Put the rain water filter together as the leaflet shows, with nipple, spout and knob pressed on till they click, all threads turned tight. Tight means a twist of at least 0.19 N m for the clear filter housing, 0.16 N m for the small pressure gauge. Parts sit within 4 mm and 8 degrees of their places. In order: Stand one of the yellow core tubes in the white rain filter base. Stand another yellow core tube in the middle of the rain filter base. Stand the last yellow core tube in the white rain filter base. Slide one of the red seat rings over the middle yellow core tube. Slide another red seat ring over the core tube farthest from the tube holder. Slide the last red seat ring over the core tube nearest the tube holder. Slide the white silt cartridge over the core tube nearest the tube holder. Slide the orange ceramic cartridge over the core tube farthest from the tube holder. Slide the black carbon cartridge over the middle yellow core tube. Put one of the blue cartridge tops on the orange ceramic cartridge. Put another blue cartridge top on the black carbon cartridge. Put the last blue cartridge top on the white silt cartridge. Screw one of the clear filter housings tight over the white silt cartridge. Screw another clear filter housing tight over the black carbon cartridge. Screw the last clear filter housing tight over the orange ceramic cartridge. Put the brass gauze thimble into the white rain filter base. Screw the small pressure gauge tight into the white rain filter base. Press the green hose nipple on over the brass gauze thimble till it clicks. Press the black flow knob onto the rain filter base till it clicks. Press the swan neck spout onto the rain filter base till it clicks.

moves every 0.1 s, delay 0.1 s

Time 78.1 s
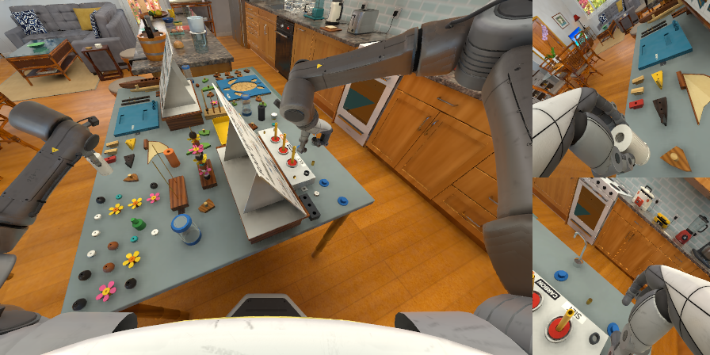C550 R539604373500600500586500550027t515520622i517581624m507547580r489544571e588516328 L347609365500600501580500440033t514476634i526426636m506426635r489456565e359592266 E500550

L530453494499496500500t501485497r500499497e498479520
L533454494499496500500t501485497m500506498r500499497e491465516
L535456493499497499500t501485497r500499498e488454513
L539460492500497499500t501485497e490453512
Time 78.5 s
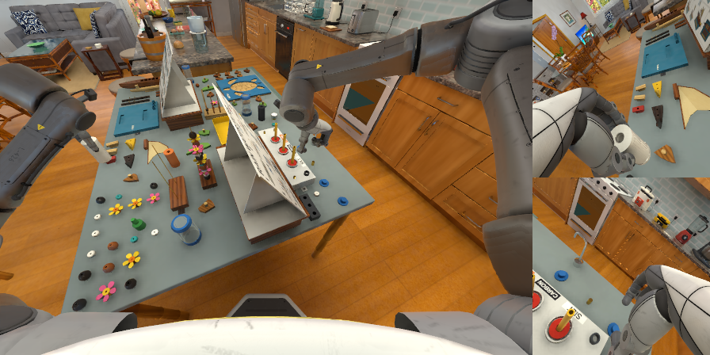C550 R539604373500600500586500550027t515520622i517581624m507547580r489544571e588516328 L360590363500600500583500444033t514476634i526426635m507427635r489455561e357582272 E500550

L543466491500496499500t501485497r500498499e495456515
L547480490499496500500t501485497e498461515
L549493490499497500500t501485497e500463514
L543507491500498499500t501485497e500471509
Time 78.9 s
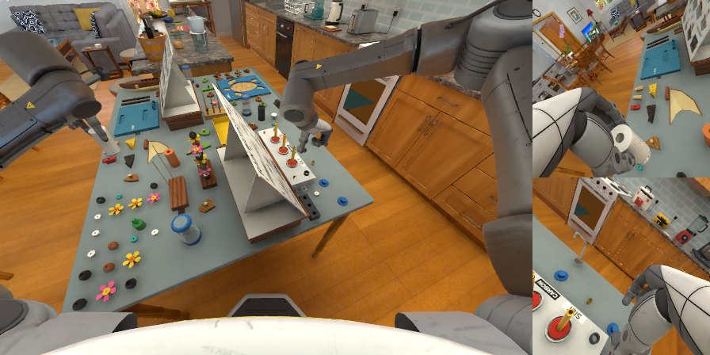C550 R539604373500600500586500550027t515520622i517581624m507547580r489544571e588516328 L379579360499600500586501448033t514476634i526426635m507427635r489453560e354564277 E500550

L532514493t501485497e502483508
L517511495t501485497e502494505
Lt501485497e502498504
L502500499499499499500t501485497
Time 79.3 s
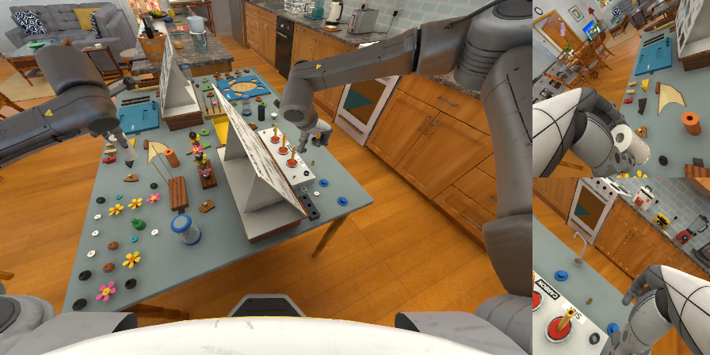C550 R539605373500600500586500551027t515520622i517581624m507547580r489544571e588516328 L389584357500600501586501450033t514476634i526426635m507427635r489453560e354555279 E500550

Lt501485497
Lt501485497
L501496499t501485497
L503485501t501485497e501485504
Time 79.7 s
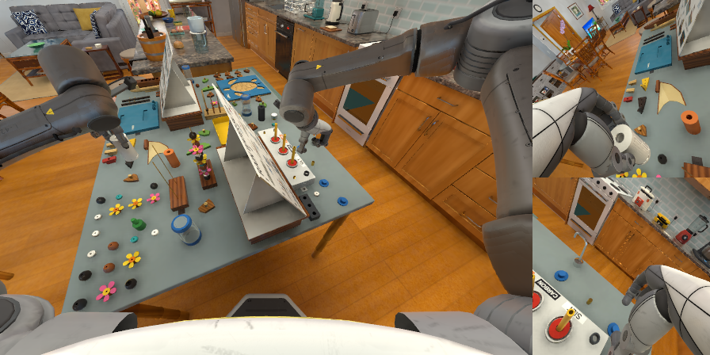C550 R539605373500600500586500550027t515520622i517581624m507547580r489544571e588516328 L390584358500600500587499450033t514476634i526426635m507427635r489453560e354555280 E500550

Re498500501 L505472504t501485497e502469507
Re498501500 L507461507t501485497e505460510
L508453508t501485497e507459511
L508448509t501485497m500506499e510459512
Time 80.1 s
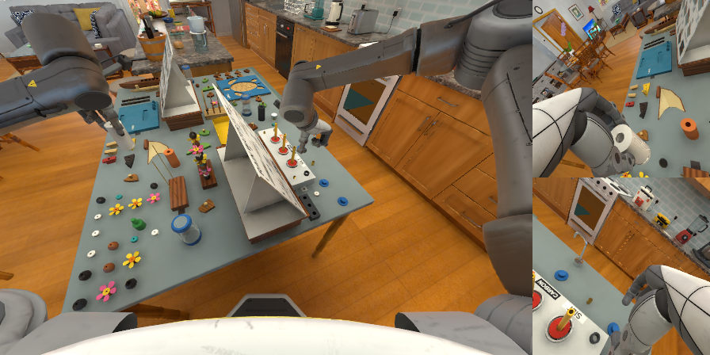C550 R539604373500600500586500550027t515520622i517581624m507547580r489544571e588515328 L391571360500600500587500450033t514476634i526426635m507427635r489453560e355544282 E500550

L508449509t501485497e511459510
L507449509t501485497e513461510
L508449510501501500500t501485497m500506498e515462510
L510450511t501485497e517464511
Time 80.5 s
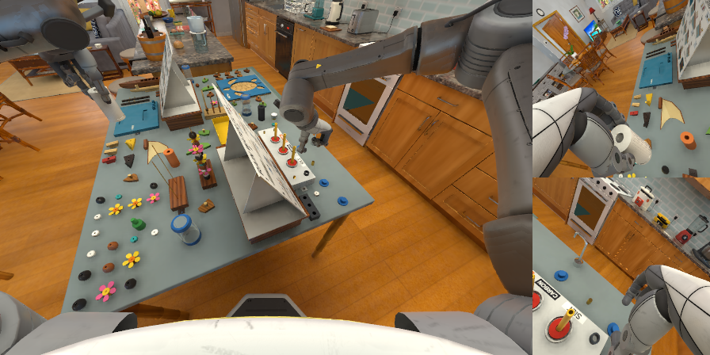C550 R539604373500600500586500550027t515520622i517581624m507547580r489544571e588515328 L394549365501600500587499450033t514476634i526426635m507426636r489453560e359526286 E500550

L511453513t501485497e520464512
L512464514t501485497e520471513
L512476513t501485497e517480513
L507488508t501485497e511489509
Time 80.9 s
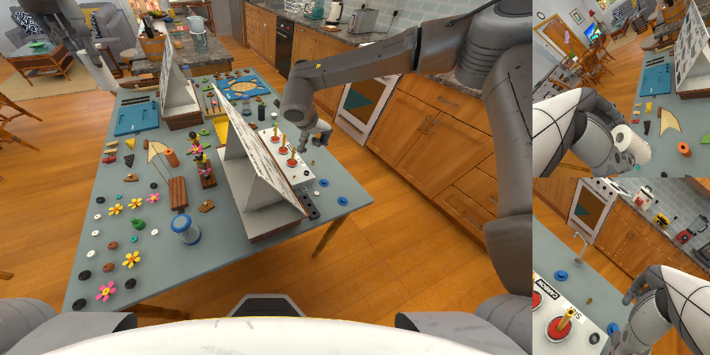C550 R539604373500600500586500550027t515520622i517581624m507547580r489544571e587515328 L398532371501600500587499450033t514476634i526426635m507427636r489453560e367511290 E500550

L503495502t501485497e505497505
Lt501485497
Lt501485497
Lt501485497
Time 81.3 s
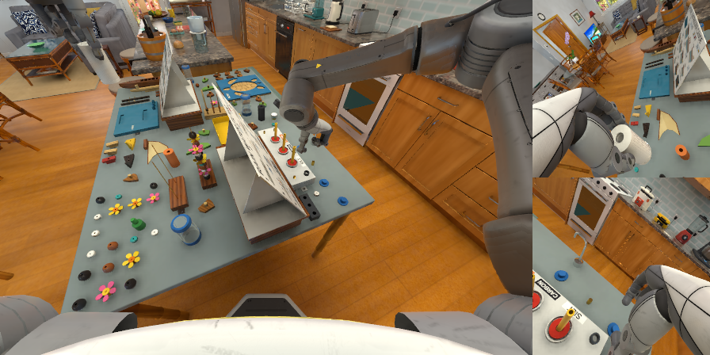C550 R539604373500600500586500550027t515520622i517581624m507547580r489544571e588515328 L399531372500600500587500450033t514476634i526426635m507427636r489453560e369508292 E500550

Lt501485497
Lt501485497 B500498501
Lt501485497 B499494505
L502499498t501485497 B498487510
Lt501485497 B497479515
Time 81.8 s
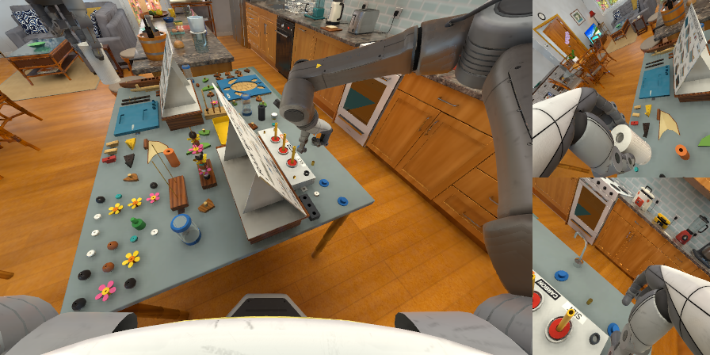C550 R539604373500600500586500550027t515520622i517581624m507547580r489544571e588515328 L399531372501600500587500450033t514476634i526426635m507427636r489453560e370508291 E500550

Lt501485497 B496472520
Lt501485497 B495465525
Lt501485497 B494459530
Lt501485497 B494453534
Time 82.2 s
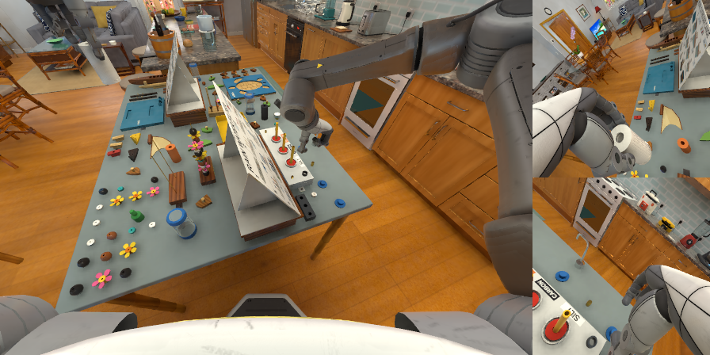C550 R540604373500600500586500550027t515520622i517581624m507547580r489544571e589515328 L400531372501600500586500450033t514476634i526426635m507427636r489453560e370508292 E500550

Lt501485497 B493448538
Lt501485497 B493444542
Lt501485497 B493439545
Lt501485497 B492435547
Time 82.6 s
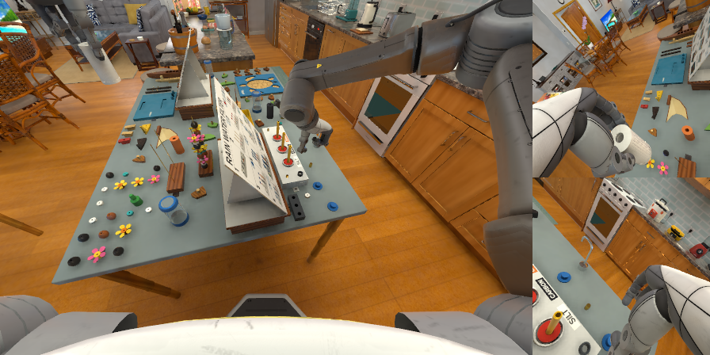C550 R539604373500600500586500550027t515520622i517581624m507547580r489544571e588515328 L400531372501600500586500450033t514476634i526426635m507427636r489453560e370508292 E500550

Lt501485497 B492432549
Lt501485497 B492430551
Lt501485497 B492429553
Lt501485497 B492428553
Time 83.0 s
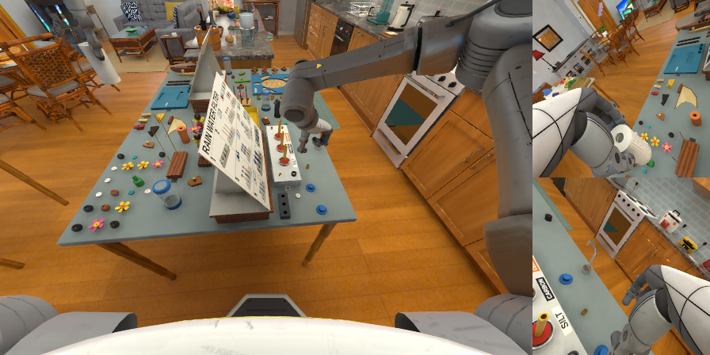C550 R539604373500600500586500550027t515520622i517581624m507547580r489544571e588515328 L400531373501600500586500450033t514476634i526426635m507427636r489453560e369508292 E500550

Lt501485497 B492427553
Lt501485497 B492428552
Lt501485497 B492430552
Lt501485497 B492432550
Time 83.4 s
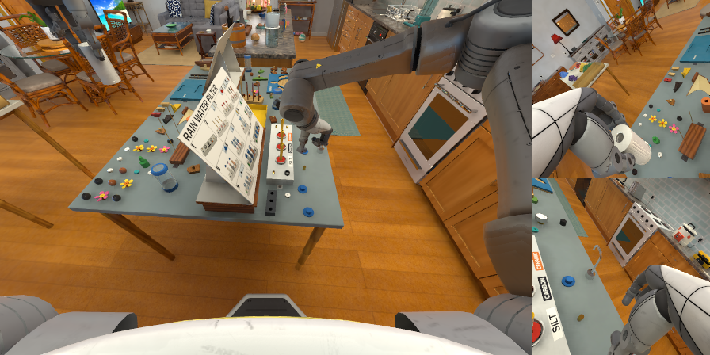C550 R539604373500600500586500550027t515520622i517581624m507547580r489544571e588515328 L399531373501600500586500450033t514476634i526426635m507427636r489453560e369508292 E500550

Lt501485497 B492434548
Lt501485497 B492438545
Lt501485497 B493442542
Lt501485497 B493447539
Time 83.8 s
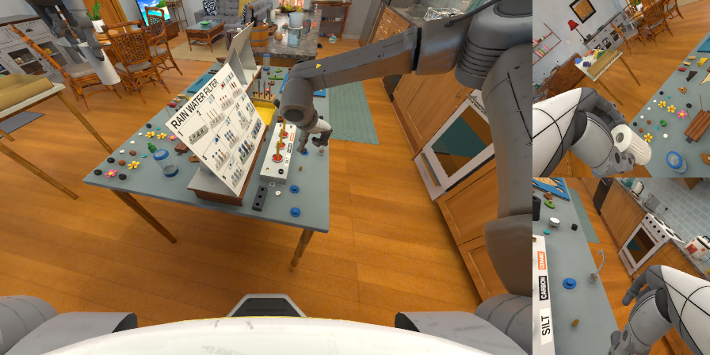C550 R539604373500600500586500550027t515520622i517581624m507547580r489544571e587515328 L399531373500600500586500450033t514476634i526426635m507427636r489453560e369508292 E500550

Lt501485497 B494453535
Lt501485497 B494458531
Lt501485497 B495464527
Lt501485497 B496470522
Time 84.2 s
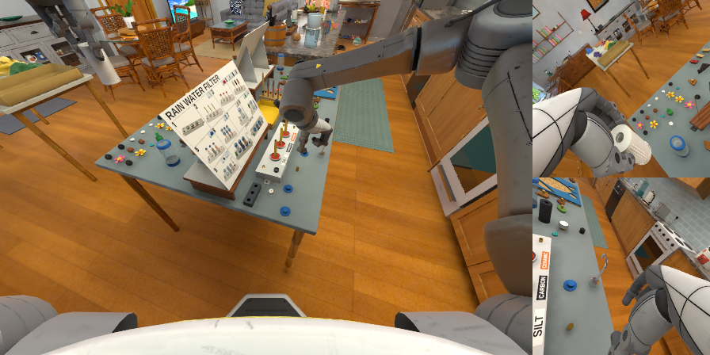C550 R539604373500600500586500550027t515520622i517581624m507547580r489544571e587515328 L399531373500600500586500450033t514476634i526426635m507427636r489453560e369508292 E500550

Lt501485497 B497478516
Lt501485497 B498485511
Lt501485497 B499492506
Lt501485497
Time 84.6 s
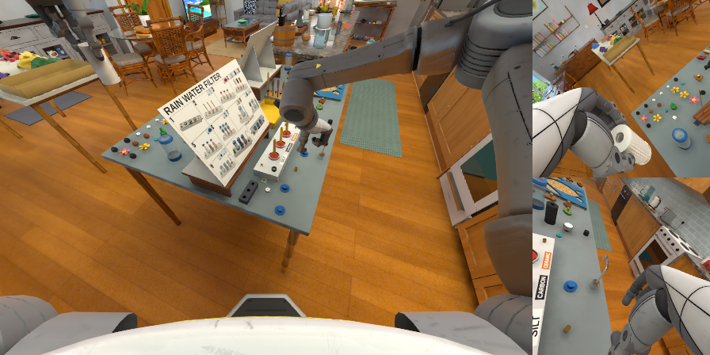C550 R539604373500600500586500551027t515520622i517581624m507547580r489544571e587515328 L399531373500600500586500450033t514476634i526426635m507427636r489453560e368508292 E500550

Lt501485497
Lt501485497
Lt501485497
Lt501485497
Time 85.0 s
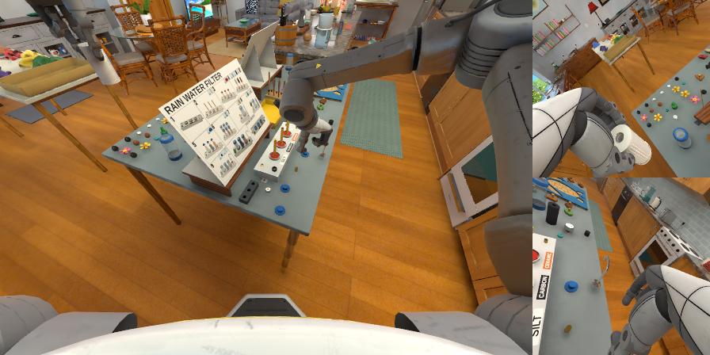C550 R539604373500600500586500550027t515520622i517581624m507547580r489544571e588515328 L399531372501600500586500450033t514476634i526426635m507427636r489453560e369508291 E500550

Lt501485497
Lt501485497
Lt501485497
Lt501485497
Lt501485497
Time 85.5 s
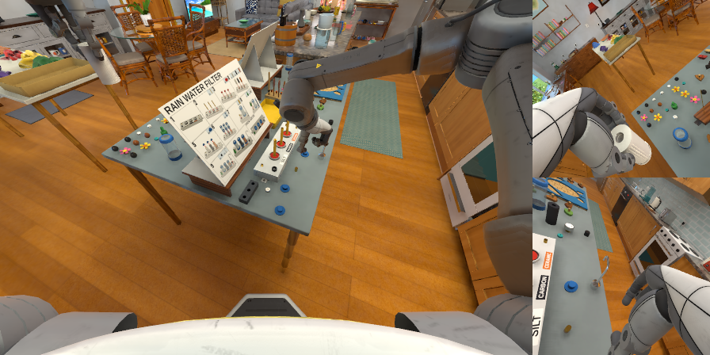C550 R539604373500600500586500550027t515520622i517581624m507547580r489544571e588515328 L399531372501600500586500450033t514476634i526426635m507427636r489453560e369508291 E500550

R507498496 L510498500500501500500t501485497e506496505
R518496491 L525496503500503500500t501485497e514487510
R530495485 L540496506500505500500t501485497e521479513
R541494480 L551498509500506500500t501485497e527475515
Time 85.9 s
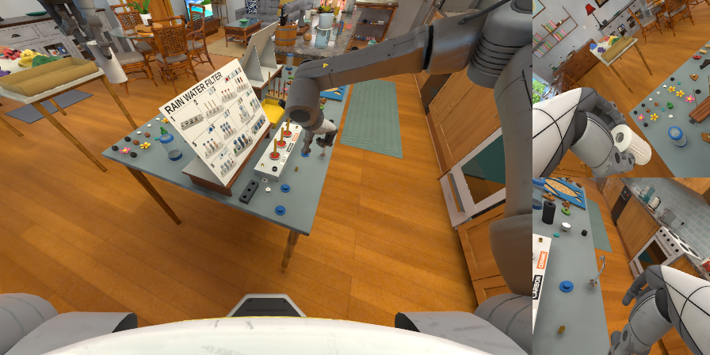C550 R544603371500600500586500551027t515520622i517581624m507547580r489544571e591514326 L406530374501600500585499447033t514476634i526426635m507427636r489453560e372505293 E500550

R546496477 L554503509501507501500t501485497e530475516
R546497476 L553508509501508500500t501485497e529484519
R545500476 L551513509500509500500t501485497e527495523
R544502477 L549517510500509500500t501485497e527502526
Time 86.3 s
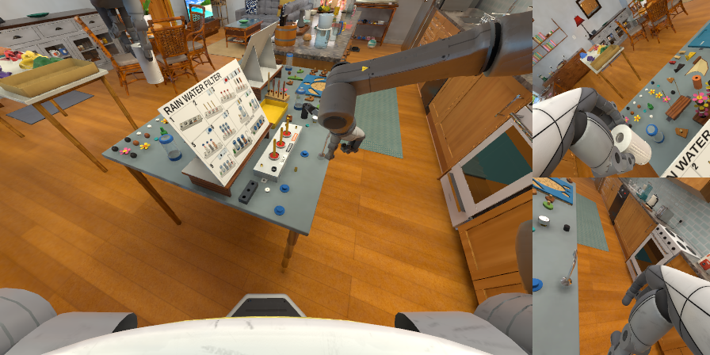C550 R562602362499600501586500551027t515520622i517581624m507547580r489544571e607511317 L428533378500600500579500438033t514476634i526426635m507427636r489453560e382496299 E500550

R540504479 L549520510500509499500t501485497e526506526
R534504483 L548523509500509499500t501485497e525508525
R522503488 L547526508501510499500e525510524
R509501494 L545527509501510499500e525512523
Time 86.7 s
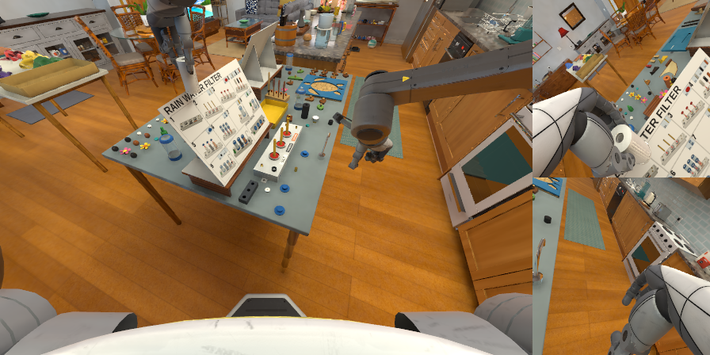C550 R579604354499600501586500551027t515520622i517581624m507547580r489544571e621511305 L449543383500600500570500428033t514476634i526426635m507427636r489453560e393497309 E500550

L543529509500510500500e526514523
L542530509500510500500e528515523
L542530508501509499500e527517521
L542531507501509499500e527519520
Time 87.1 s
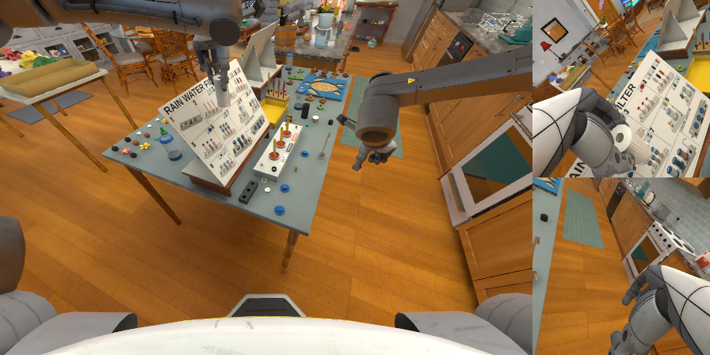C550 R580604353500600500586500551027t515520622i517581624m507547580r489544571e623511303 L468555387499600500558500419033t514476634i526426635m507427636r489453560e405502319 E500550

L541532507500509499500e528520520
L540532508500509499500e527526520
L540533508501509499500e528529519
L540534508501508500500
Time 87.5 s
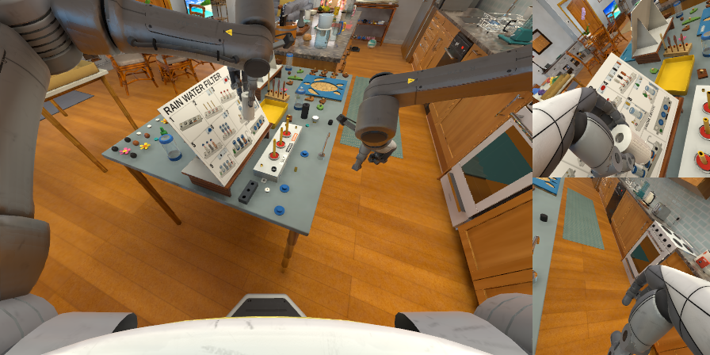C550 R580604353500600500586500550027t515520622i517581624m507547580r489544571e623511303 L487569391500600499547500412033t514476634i526426635m507427636r489453560e416510327 E500550

L540533508501508500500
L540533508501508499500
L533533506501506499500
L520530504501503499500
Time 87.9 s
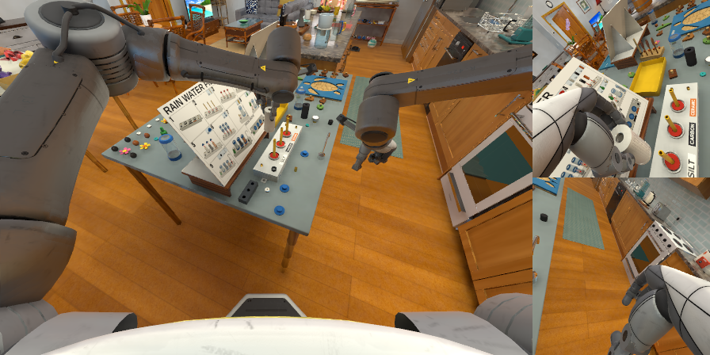C550 R580604353500600500586500550027t515520622i517581624m507547580r489544571e623511303 L504584395499600499536500407033t514476634i526426635m507427636r489453560e430521333 E500550

L508522502e512514504
L501510500
hold
hold
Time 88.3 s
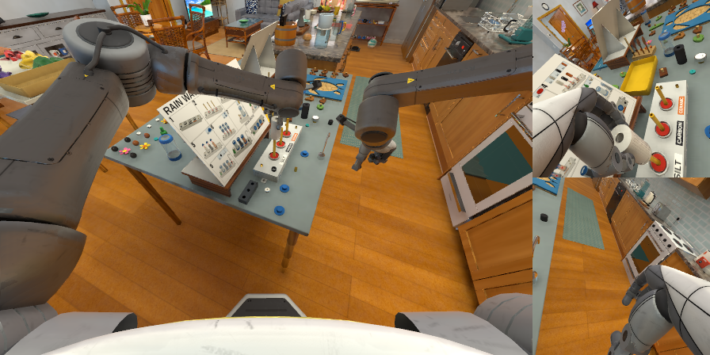C550 R579604353500600500586500550027t515520622i517581624m507547580r489544571e623511303 L508592396500600500535500406033t514476634i526426635m507427636r489453560e436526335 E500550

hold
L499499499500501500500
hold
hold
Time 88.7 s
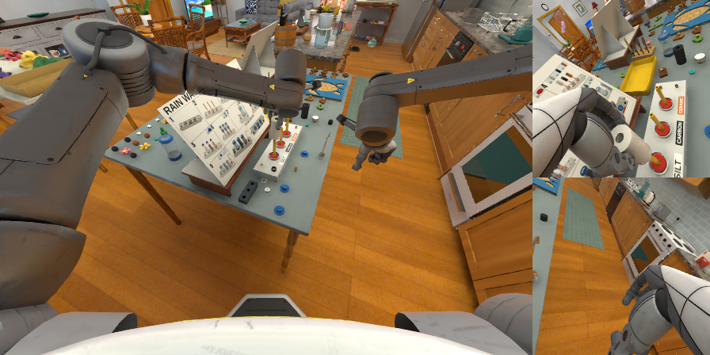C550 R580604353500600500586500550027t515520622i517581624m507547580r489544571e623511303 L508592396500600500534500406033t514476634i526426635m507427636r489453560e435526335 E500550

R498499499
hold
hold
hold
L496503500500500498500
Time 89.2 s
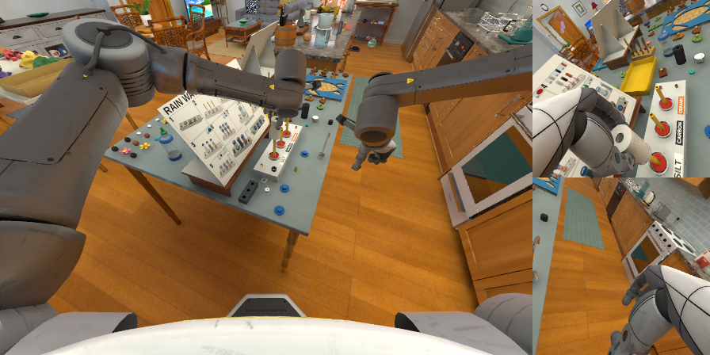C550 R579604353500600500586500550027t515520622i517581624m507547580r489544571e623511303 L508592396500600500534500406033t514476634i526426635m507427636r489453560e435526335 E500550

L494507501500500496500
L495508501
L498506499
L499505498
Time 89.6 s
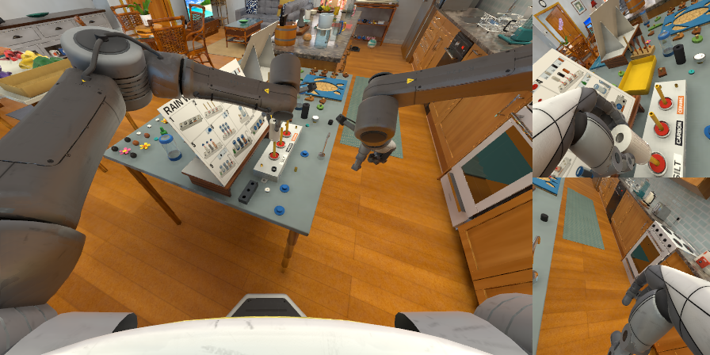C550 R579604353500600500586500550027t515520622i517581624m507547580r489544571e623511303 L507595397503600500534499406033t514476634i526426635m507427636r489453560e433529335 E500550

L500505498
L499507499
L499511499
L499520499
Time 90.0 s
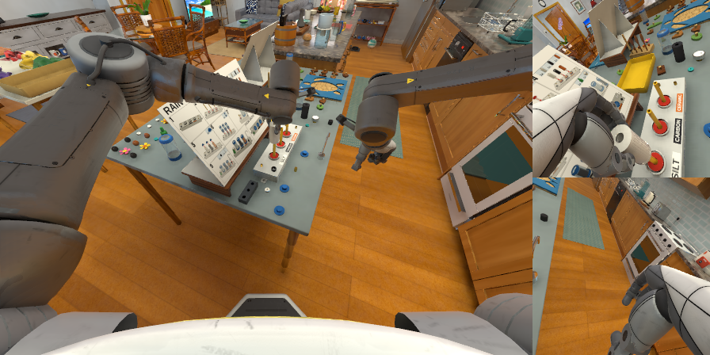C550 R579604353500600500586500550027t515520622i517581624m507547580r489544571e623511303 L507598397503600500534499406033t514476634i526426635m507427636r489453560e433531335 E500550

L499528499
L498531499e503520502
L498530499e505519502
L499524499e503516501
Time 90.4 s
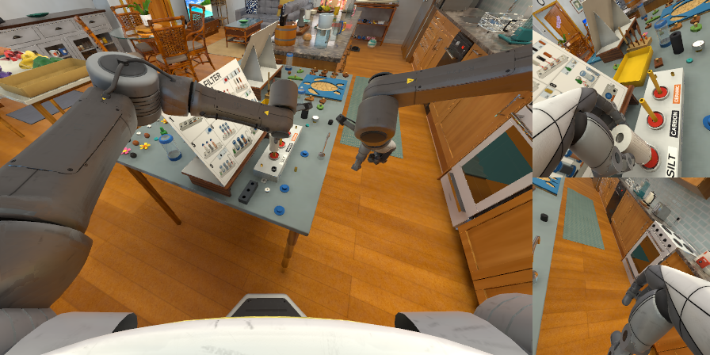C550 R579605353500600500586500550027t515520622i517581624m507547580r489544571e623511303 L507611397503600500534499406033t514476634i526426635m507427636r489453560e434538336 E500550

L499518498e502514501
L499511498e501510501
L499506499e503507500
R499499498 Le501504501
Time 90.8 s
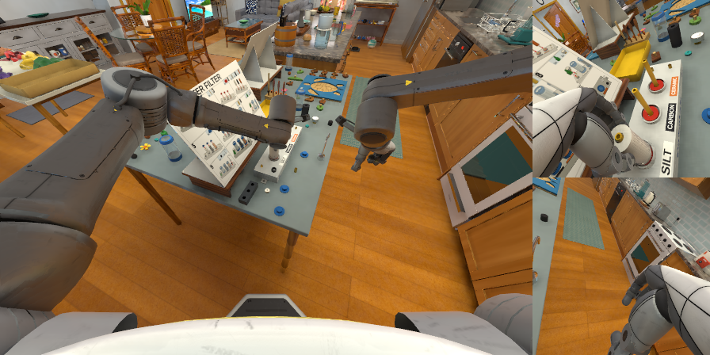C550 R579605353500600500586500550027t515520622i517581624m507547580r489544571e623511304 L507619396503600500534499406033t514476634i526426635m507427636r489453560e434543337 E500550

L499500499
hold
hold
L499499499t501489498i500505499m499505499
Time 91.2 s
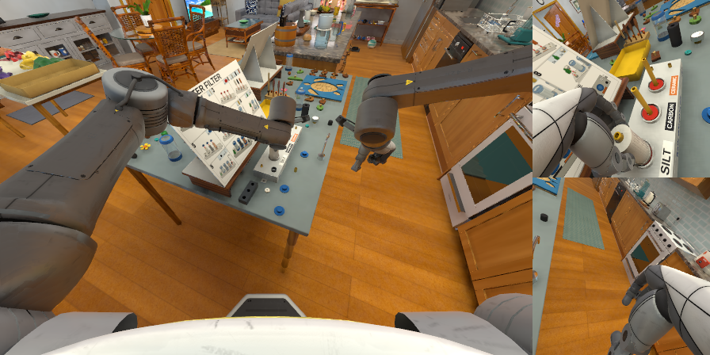C550 R579605353500600500586500550027t515520622i517581624m507547580r489544571e623511304 L507619397503600500534499406033t514476634i526426635m506427636r489453560e435544337 E500550

Lt500496500i500502500m500502500
Lt500501500i500499500m501500500
L499497499m500499500
L499488499i500499500
L498476499t500500499i500499500m500499500
L494462499t500503500i500497500m500497500e494477498
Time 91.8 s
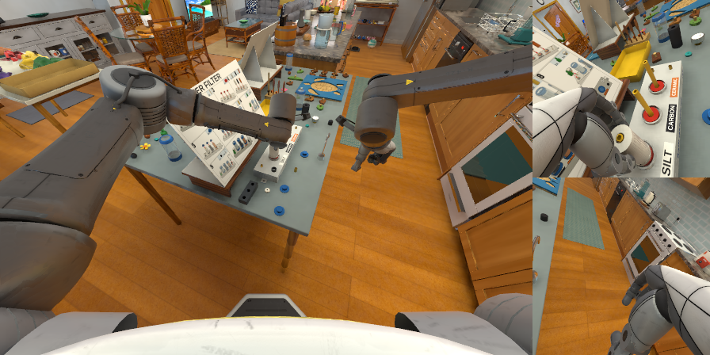C550 R579605353500600500586500550027t515520622i517581624m507547580r489544571e623511303 L507616397503600500534499406037t514478634i526424636m507425636r489453560e434543336 E500550

L489452498t499507500i500493500m500492500r500501503e489469496
L485447499t499508500i500490500m500489500r500503506
L482448499t499509500i500489500m500488500r500503507
L479450500t499509500i500490500m500489500r500502507
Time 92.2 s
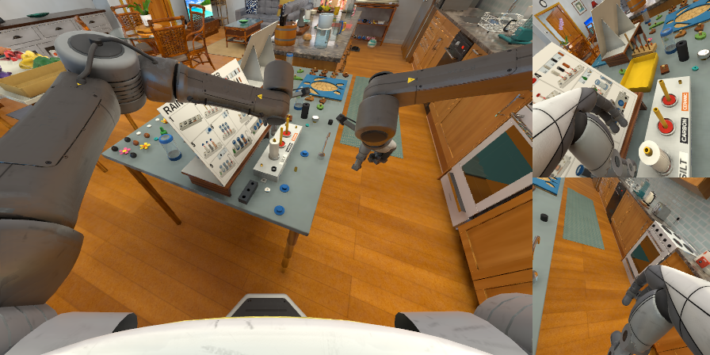C550 R579604353500600500586500550027t515520622i517581624m507547580r489544571e623511303 L503595397503600500534499406053t513485634i526415636m507415636r489455565e429530335 E500550

L477451500t499506500m500493499e484471491
L476452500t500502500r500500503
L473452500500500501500
L470455500
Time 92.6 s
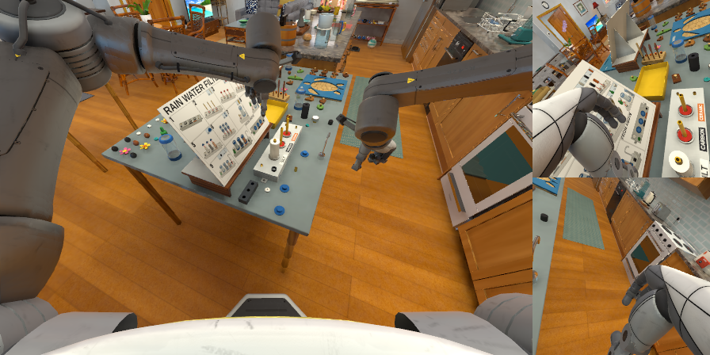C550 R579604353500600500586500550027t515520622i517581624m507547580r489544571e623511303 L493575397503600500534499406068t512491634i526408636m507407635r489457571e421518331 E500550

L467457501
L464460501
L461462501e478483485
R499499499 L457466500
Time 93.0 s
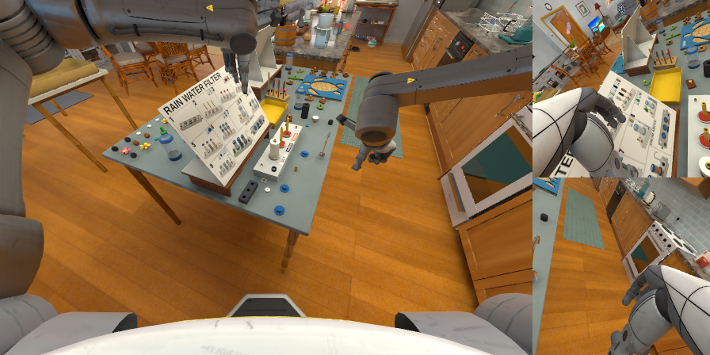C550 R579604353500600500586500550027t515520622i517581624m507547580r489544571e623511303 L479557398503600500534499406068t512491634i526408636m507407635r489456571e411510325 E500550

L455470500500499501500
L452476501
L450481502
L448487502e473499483
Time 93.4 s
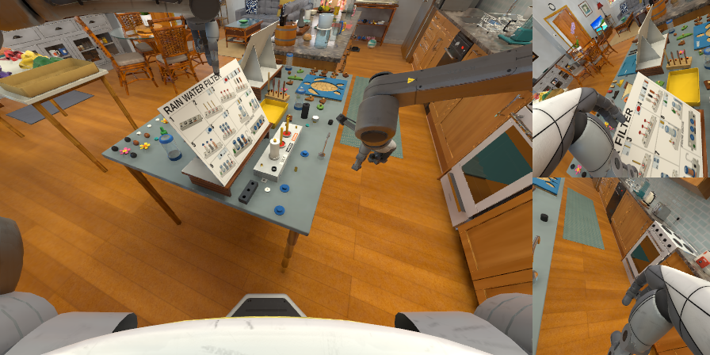C550 R579604353500600500586500550027t515520622i517581624m507547580r489544571e623511303 L459545399502600500535500406068t512491634i526408636m507407635r489456571e399505317 E500550

L447493501e473501482
L447500501500500501500e473506483
L448507501e474510485
L449514501e475513485
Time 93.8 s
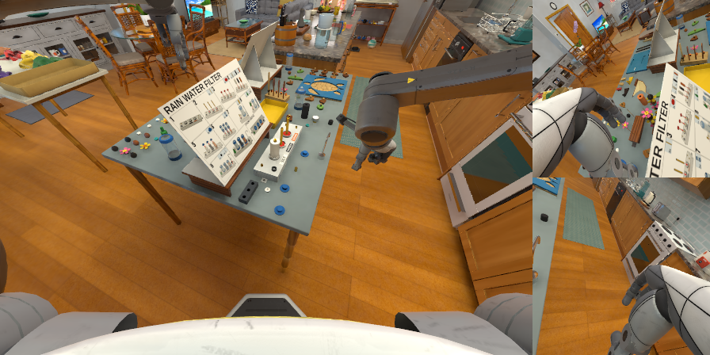C550 R580604353500600500586500550027t515520622i517581624m507547580r489544571e623511303 L437543400501600500534500406068t512491634i526408636m507407635r489456571e387505309 E500550

L451521501e477515486
L454526501e479516487
L458530501e481516489
L462535501500500501500
